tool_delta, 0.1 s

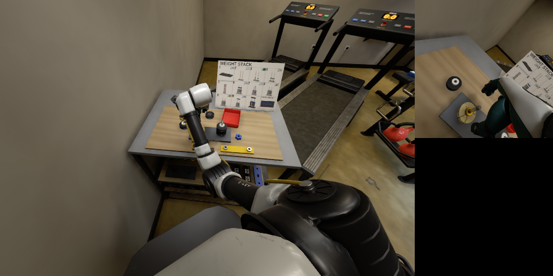R -43 480 548, 0 100 0, -7 0 100, 71, tips 15 4 125, 24 90 126, 6 90 126, -10 40 66, -21 39 59. Base. Head -28 49. Camera 1506, 0 76 64, 100 0 0

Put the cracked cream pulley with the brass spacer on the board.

R501499537500500500501t500500500r500500499l501500500 B500500500
